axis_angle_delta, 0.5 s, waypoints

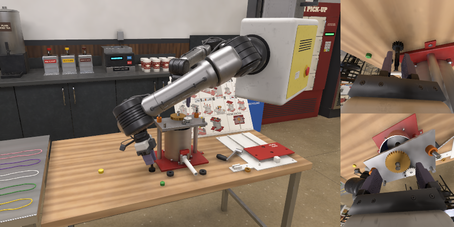R 392 87 277, 0 1 -100, -68 -73 -1, 82. L 401 267 54, -31 -15 -94, 44 -90 0, 24. Base. Camera -325 1006 631, 61 -73 -33, -77 -64 1

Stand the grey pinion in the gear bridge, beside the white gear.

right position: 0.0 0.0 0.0; rotation: 1.00 -0.07 -0.01 0.1
left position: -0.1 0.0 -0.4; gripper: 0.0
base: 0.0 0.0 0.0
